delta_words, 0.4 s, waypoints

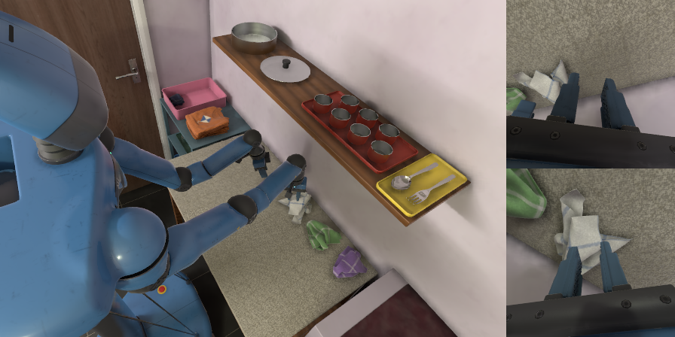R 254 1026 756, 14 99 3, -97 13 19, 26. L 122 992 864, 30 95 7, -1 -7 100, 31. Base. Camera 1147, 5 75 66, 100 -7 0

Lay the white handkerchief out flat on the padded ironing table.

R down 74 near 2 tipright 1 L down 69 tipaway 0 B500500500
